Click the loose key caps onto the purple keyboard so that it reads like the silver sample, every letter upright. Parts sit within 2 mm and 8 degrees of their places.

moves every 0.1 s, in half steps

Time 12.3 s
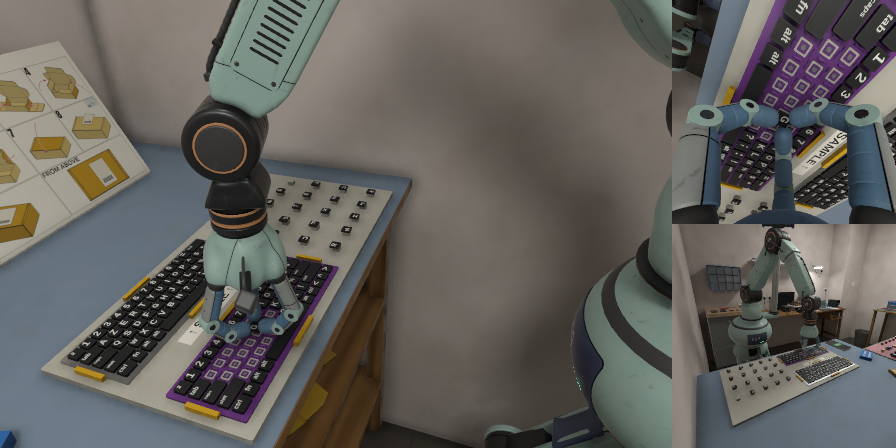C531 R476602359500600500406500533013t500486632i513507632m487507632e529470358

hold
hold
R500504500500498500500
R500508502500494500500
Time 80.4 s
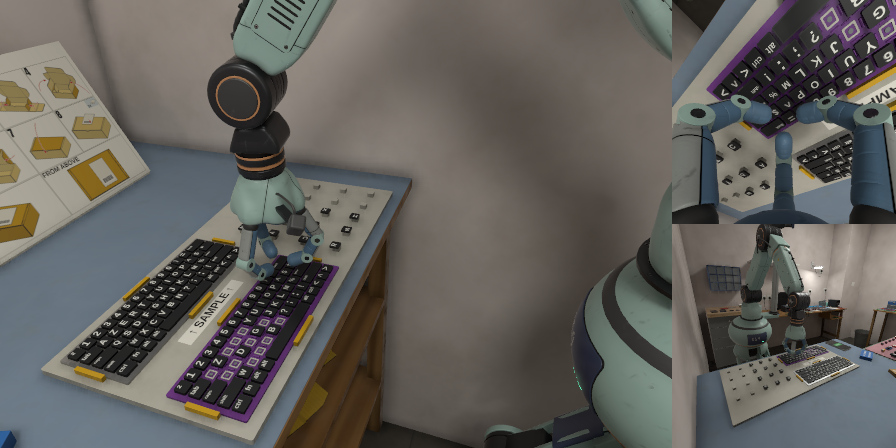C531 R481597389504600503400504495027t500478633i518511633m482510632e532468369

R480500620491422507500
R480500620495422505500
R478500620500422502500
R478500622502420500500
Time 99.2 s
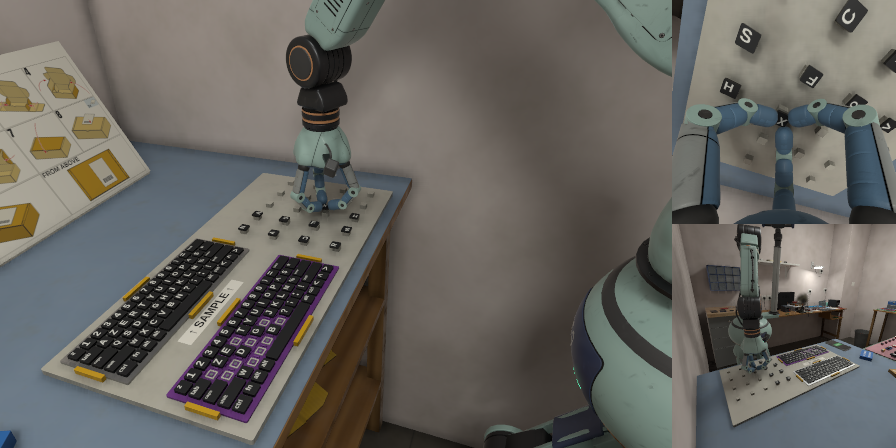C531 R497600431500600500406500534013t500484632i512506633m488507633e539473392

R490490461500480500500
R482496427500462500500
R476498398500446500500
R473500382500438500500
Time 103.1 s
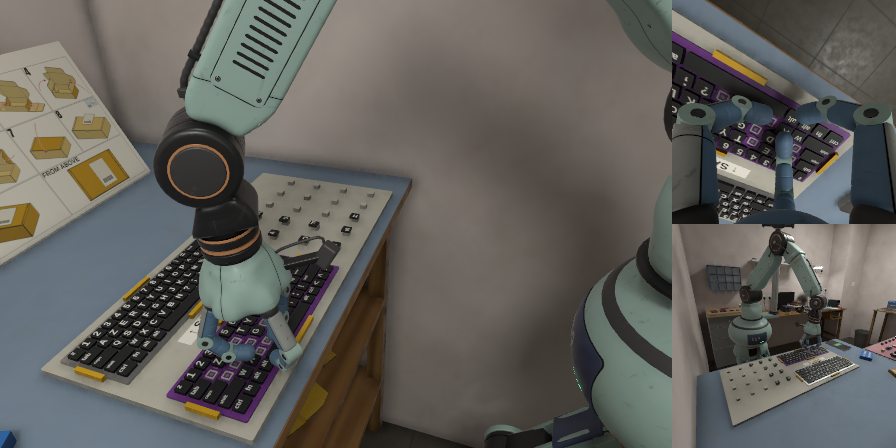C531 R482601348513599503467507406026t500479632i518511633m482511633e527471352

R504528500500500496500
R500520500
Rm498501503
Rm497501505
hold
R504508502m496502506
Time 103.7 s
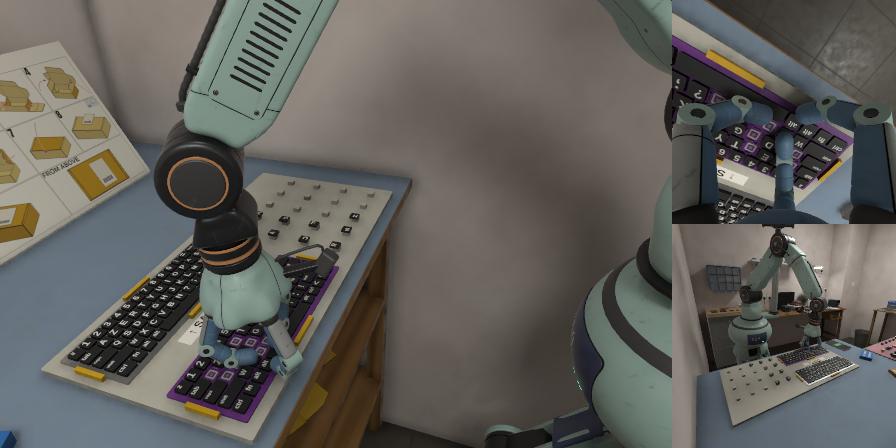C531 R482603348514599503467507406024t500479632i518511633m484510629e526473351

R504492502t500499501m495502507
R506476503m494502507
R508470515500500504500
R514474536499500510500m500500499
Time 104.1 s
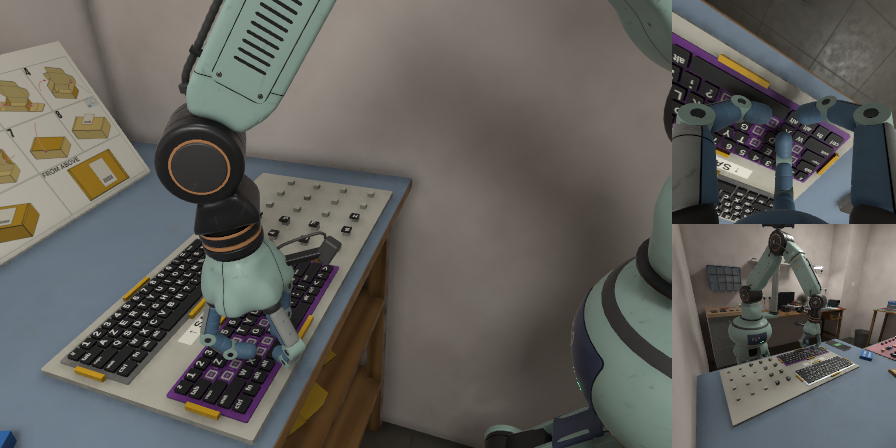C531 R483599350513599503467507406028t500479633i518511633m479512636e529469352

R524486567497500512500m502499497
R534494592496500514500
R540498609498502514500t500501499
R541498612499502512500m501500499
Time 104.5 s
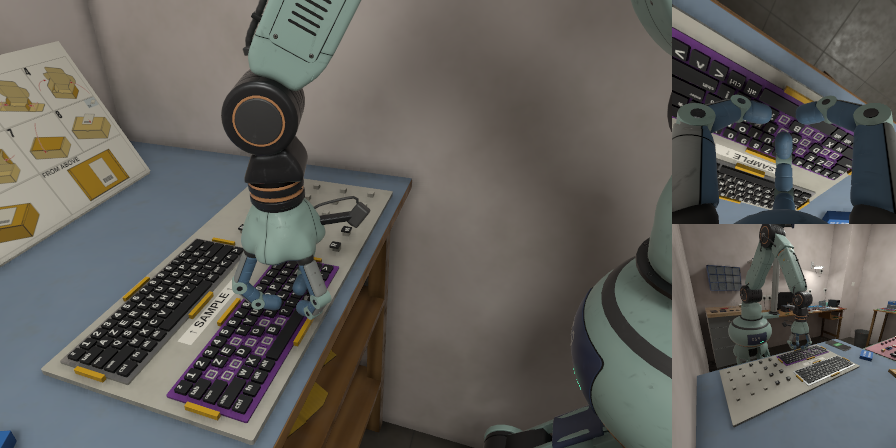C531 R489598368503600500466501406027t500478633i518511633m481511633e536463362

R539500611
R539500613502500502500
R539500613
R541500614502502500500
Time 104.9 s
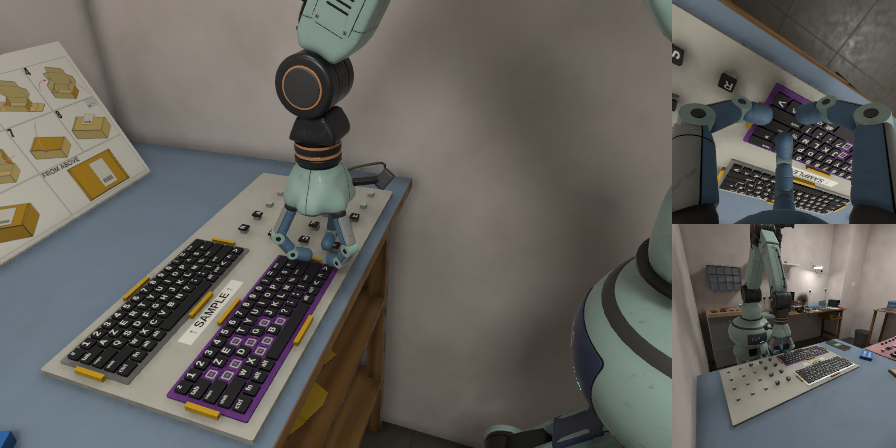C531 R498597393500600500466499406026t500479632i518511633m482511633e541462373

R539500611
R541500614
R537500601
R532502588
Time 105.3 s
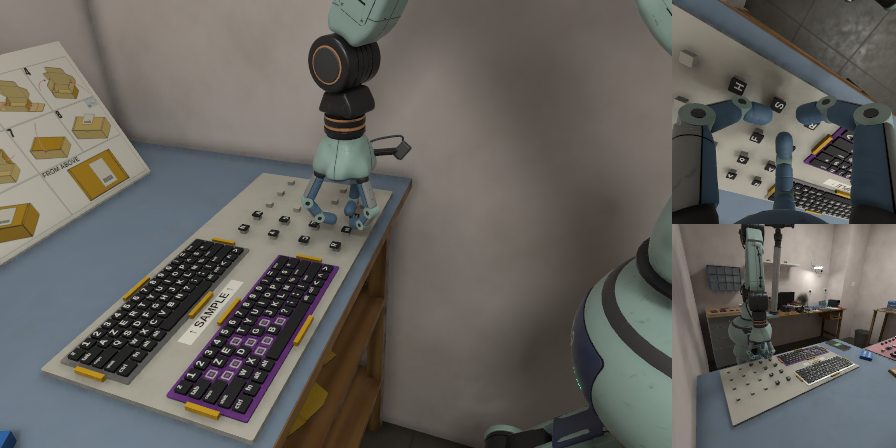C531 R506597414499600499465499406026t500479632i518511633m482511633e545463384

R521510559
R512520536
R506526517
R501524506
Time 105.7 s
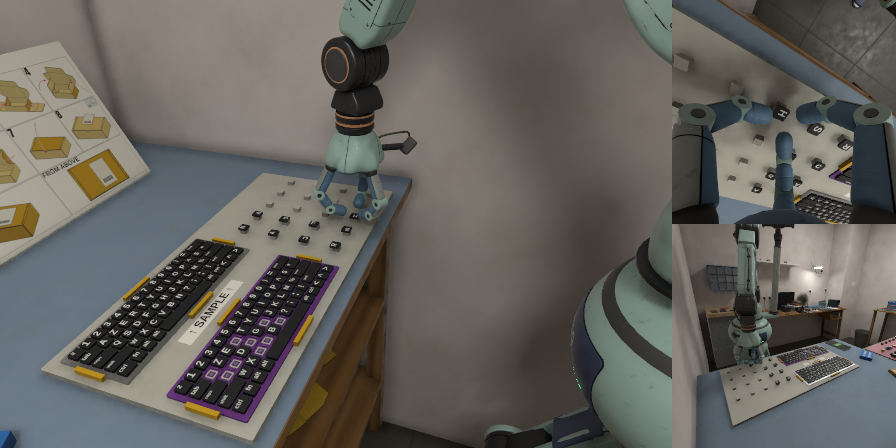C531 R510601425500600500465500406026t500479632i518511633m482511633e545467390

R500514500
hold
hold
hold
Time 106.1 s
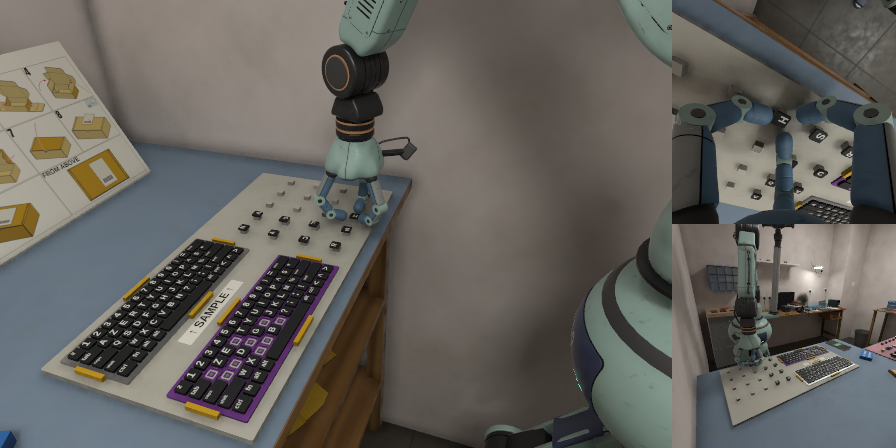C531 R510603425500600500465500406026t500479632i518511633m482511633e544468391

R498500500t500504500i495497500m504497500
R496500502
Rt500504500i495497500m504497500
Rt500504501i495497500m505498500
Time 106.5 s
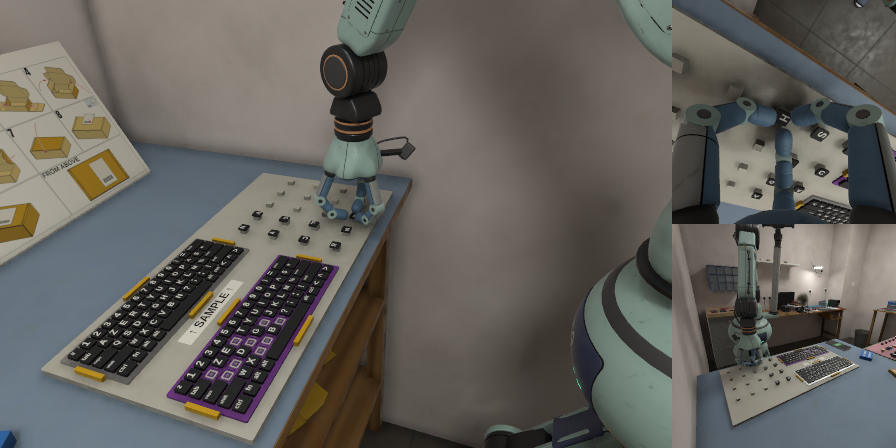C531 R509603426500600500465500406016t500484632i513508633m486508633e544468391

Ri495497500m505498500
Rt500504500i495497500m505498500
Rt500501499i497499498m502499498
R500500498t500503497i495497495m505497496
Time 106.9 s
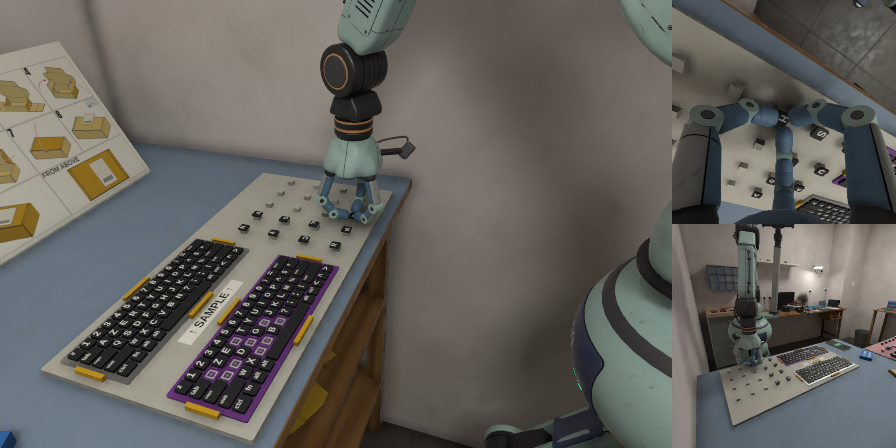C531 R510602426500600500465500406013t500485633i512507634m487507633e544468391

R500492498m505497495
R498480498500502500500i495497496
R494480485500512500500t500504497i494497496m506496496
R484488466500524500500
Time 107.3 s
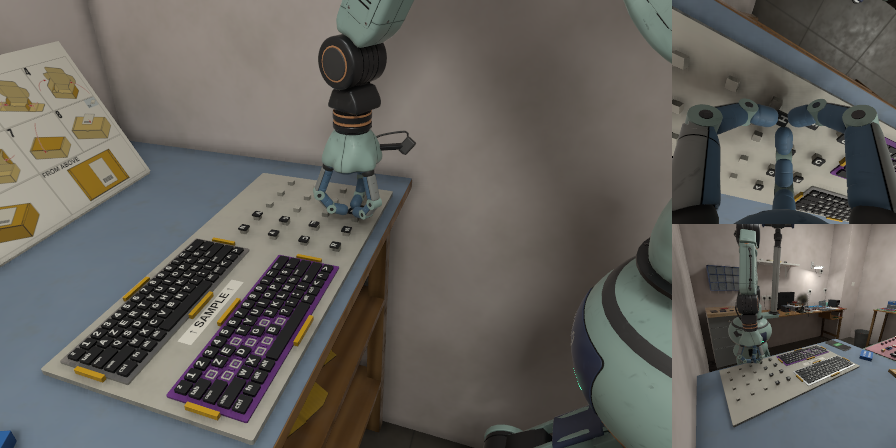C531 R509599423500600500459500409013t500485633i512506633m487507633e545466389

R467496438500544500500
R454500412498564500500
R447500399498572500500
R446500395498576500500
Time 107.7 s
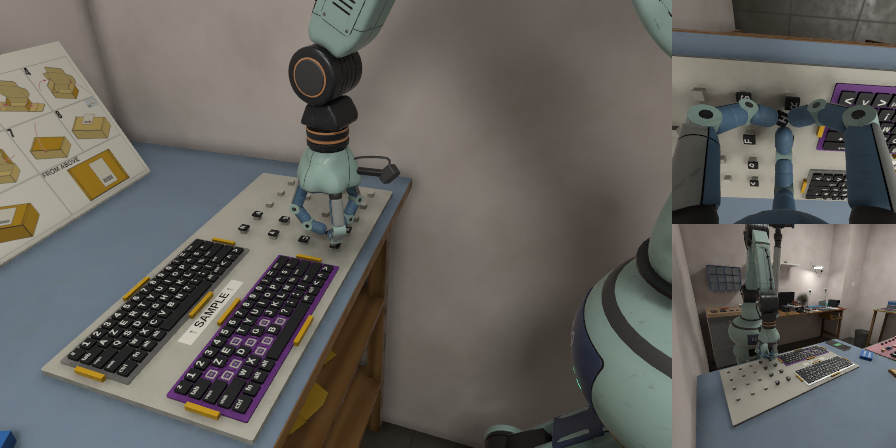C531 R498599404500600500422500437013t500485633i512506633m487507633e541465380

R444500391498578500500
R444500391498578500500
R444500391498580502500
R444500393498580502500
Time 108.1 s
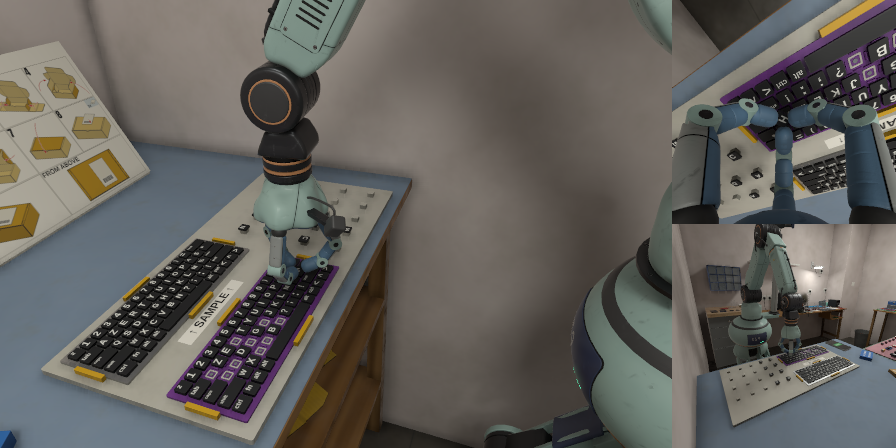C531 R488599384500600501401500484013t500485633i512506633m487507633e536465369

R449500403498570500500
R457500417498560500500
R471506440498544502500
R482510466498526502500
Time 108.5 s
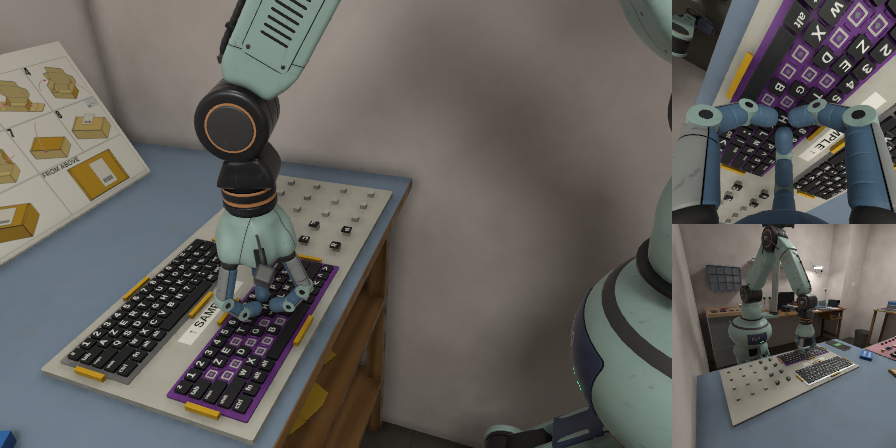C531 R478600365500600500405500530013t500485633i512506633m487507633e531468361

R490516485498512502500
R496522496500504500500
R500516500
hold
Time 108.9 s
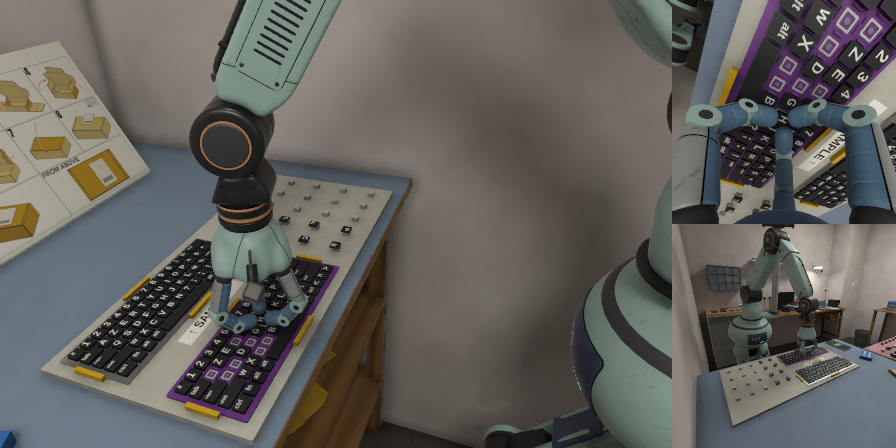C531 R477603364500600500406500533013t500485633i512506633m487507633e528470360

hold
R502500498500496502500
R504500498500494500500
R502500500500496500500
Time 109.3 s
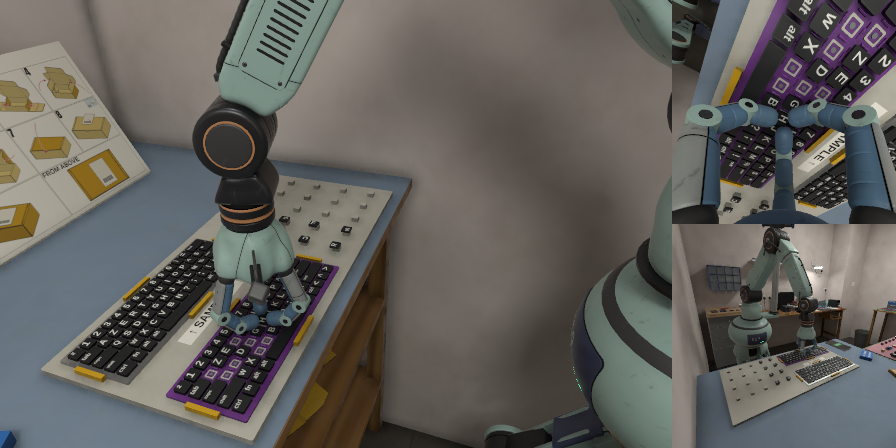C531 R478603364500600500405500531013t500485633i512506633m488507633e529470360

R500500500
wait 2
Rt500502499i497499498m503498498
Rt500500501i499500500m501500500
Rt500498500i502501500m498501500
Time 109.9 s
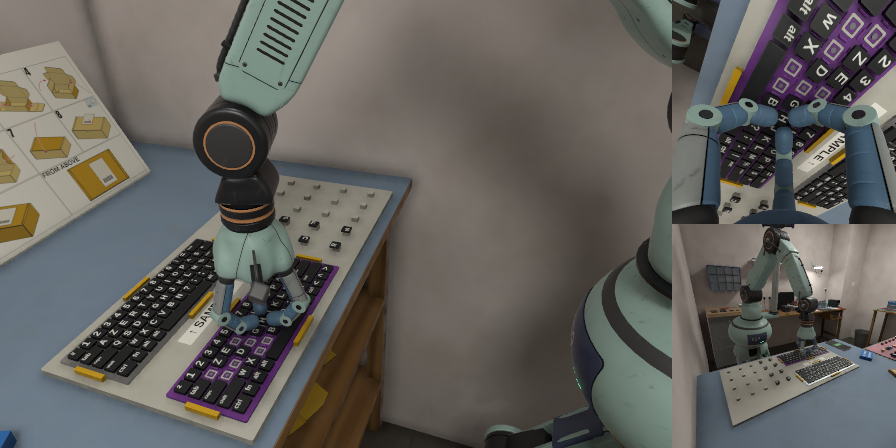C531 R478603364500600500405500530013t500485633i512506633m488507633e529470360

Rt500495500i504502500m496502500
Rt500495500i507504500m494503500
Rt500496500i505503500
hold
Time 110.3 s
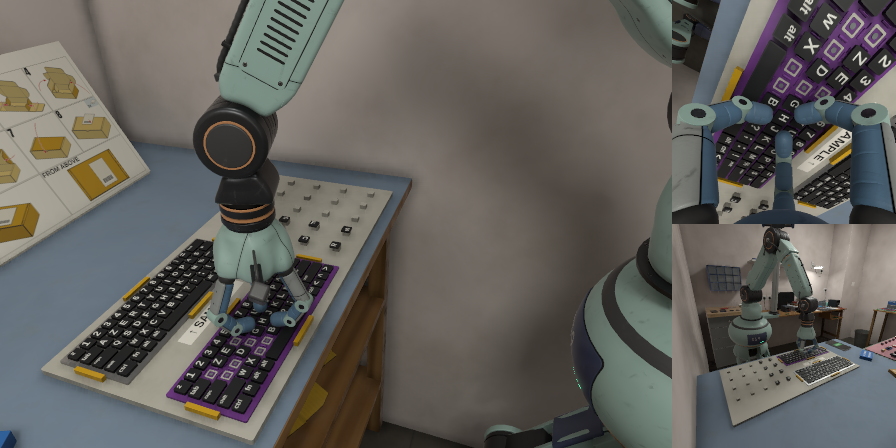C531 R478603364500600500405500530025t500479633i518510633m482510633e529470360

hold
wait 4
R500494500
R502490500500500498500
R509490507505500493500
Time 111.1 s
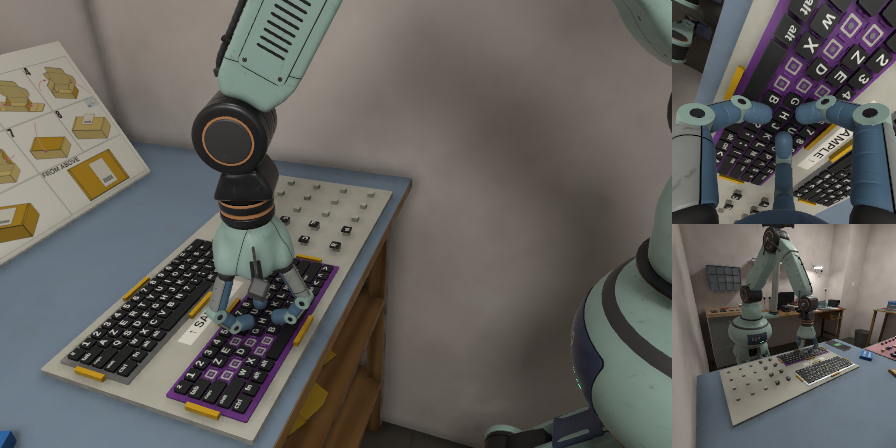C531 R478602364501600501405501530026t500479633i518510633m482510633e529469360

R517492512512500487500
R518496514514500485500
R516500514514500485500
R509514509509500491500
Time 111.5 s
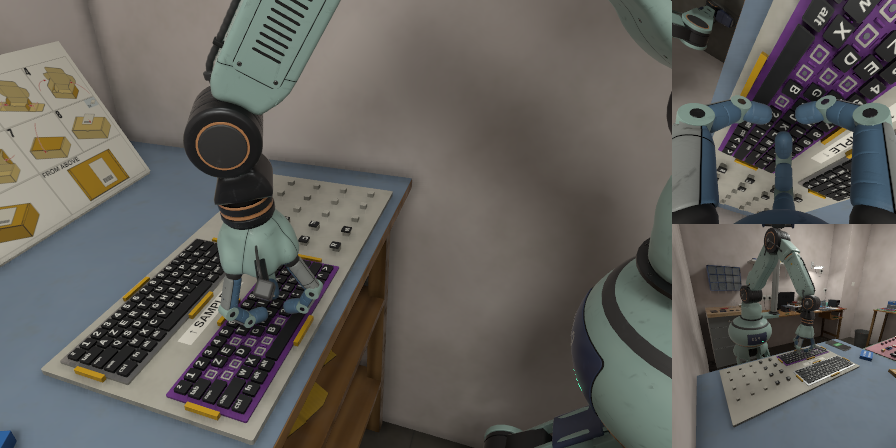C531 R482601367511599510405507531026t500479633i518510633m482510633e529470359

R504528502
R502522500
hold
Ri502502504
hold
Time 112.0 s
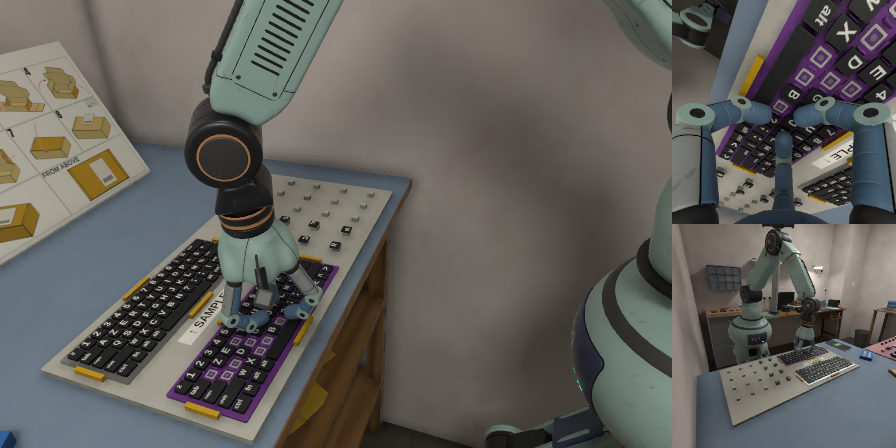C531 R482603367511599510405507530025t500479633i517509629m482510633e527472359

R504508502i503503505m500501500
R504492502i503503506
R504476504500498498500
R498470520496488502500i502502504
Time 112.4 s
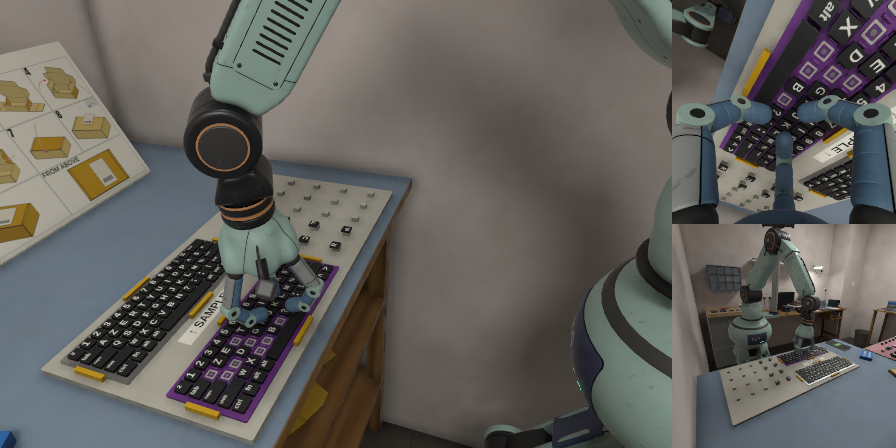C531 R482600368511599510405508529028t500478633i520512635m482511633e528470359

R491474543491472505500i499499499
R481484580487446507500i498499498
R473494612485424506500i498499497
R469500629487412507500i499499498
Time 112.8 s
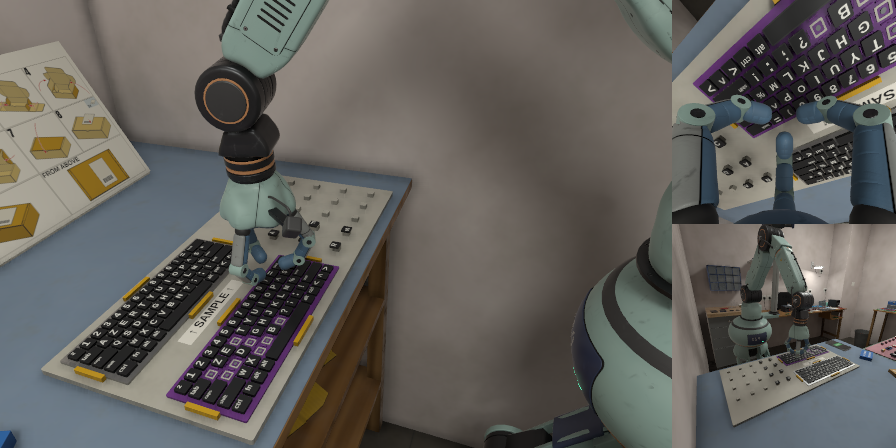C531 R478597387504600503401504484027t500478633i518511633m482511633e531469368

R468500635491406507500
R468500633495406505500
R467500631500406502500
R470500619502414500500
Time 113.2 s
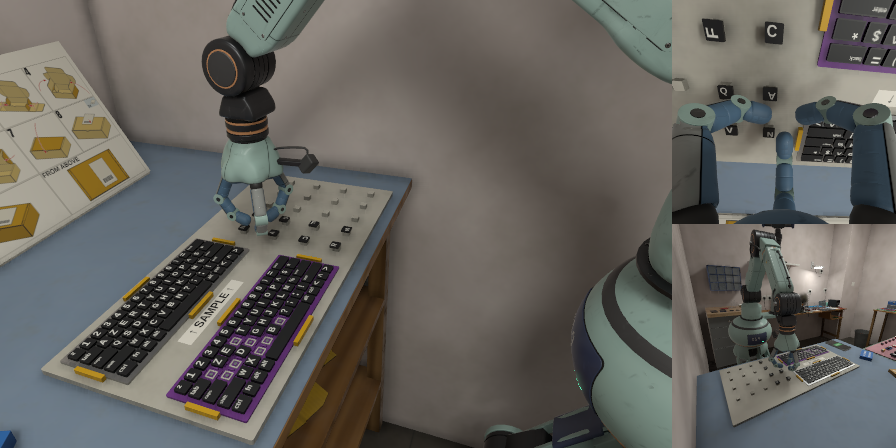C531 R471597416500600499435500424026t500478633i518510632m482511633e529477382

R474502604502426500500
R482510572502448502500
R489520545502468502500
R496524520502484500500
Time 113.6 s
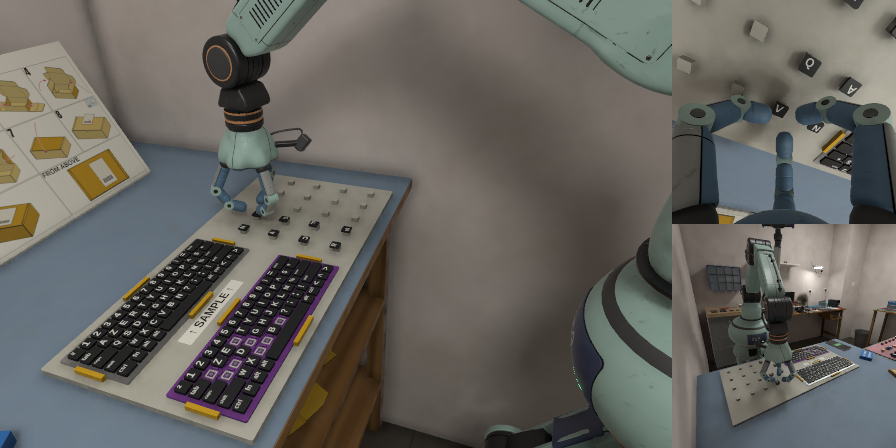C531 R467600430500600499464499407026t500478633i518510632m482511633e527487391

R497524506
R498516500
hold
hold
hold
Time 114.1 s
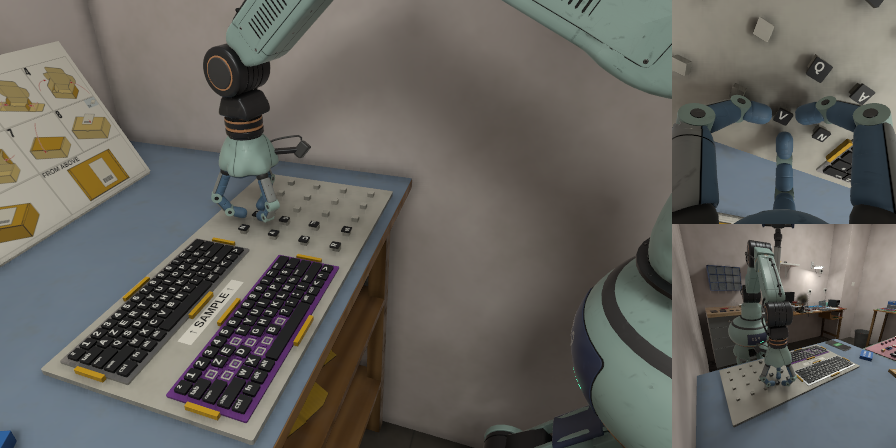C531 R467603430500600500465500406026t500478633i518510632m482511633e526489392

R502500498
R504500498
hold
hold
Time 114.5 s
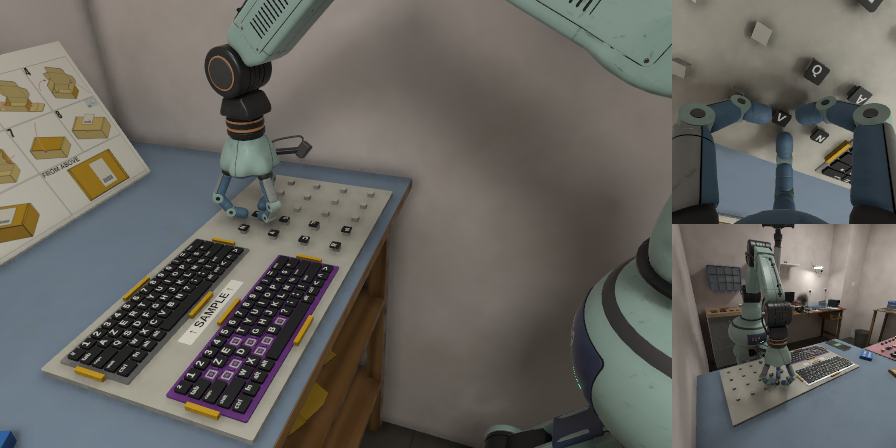C531 R468603430500600500465500406026t500478633i518510632m482511633e526488392

R500500500
hold
Rt500505500i496498500m504497500
hold
Rt500505500i496497500m504497500
Rt500504500i496497500m505497500
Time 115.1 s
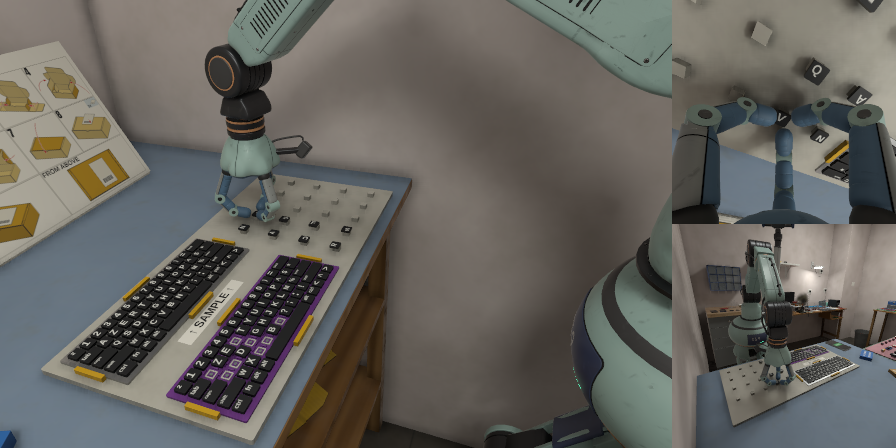C531 R468603430500600500465500406016t500484633i514508633m486508633e526488392

Rt500504500i496497500m505497500
Rt500504500i496498500m505497500
Rt500500499i498499499m502499499
Rt500502497i496498496m504497496
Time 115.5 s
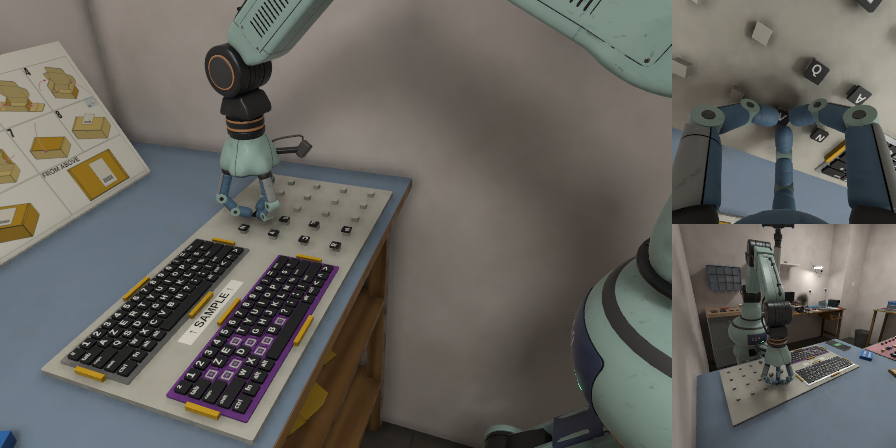C531 R468603430500600500465500406013t500485633i513507634m488507634e526488392

Rt500504496i493497494m507496494
Ri493497495
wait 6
R500498500
R500488500
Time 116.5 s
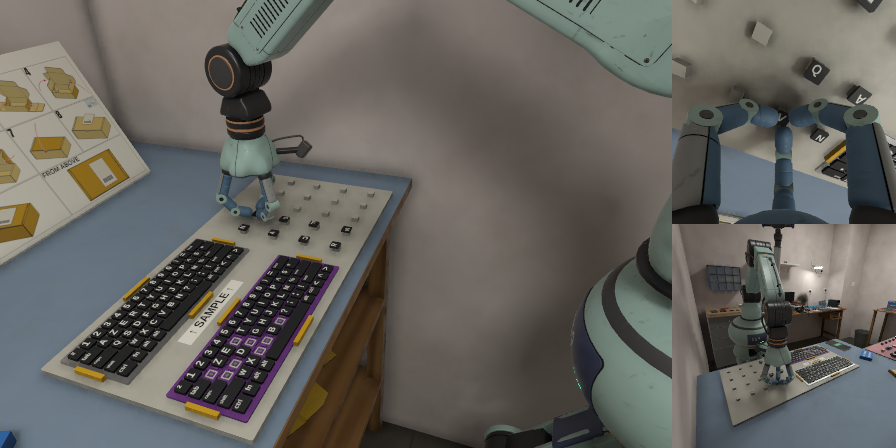C531 R468602430500600500465500406013t500485633i513507633m488507633e526488392

R500480498500502500500
R501482490500512500500
R505490476500526500500
R507496457500550500500
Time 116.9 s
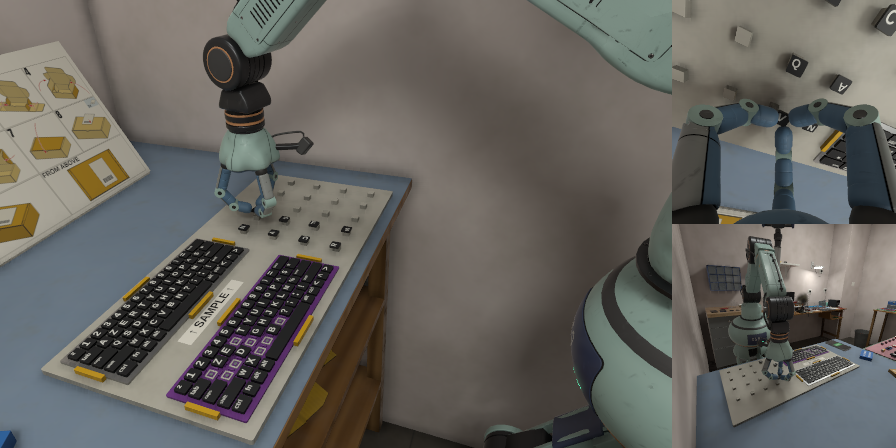C531 R468599426500600500452500412013t500485633i513507633m488507633e527485390

R511498441500572500500
R512500431498584500500
R513500427498590500500
R510500429498590500500
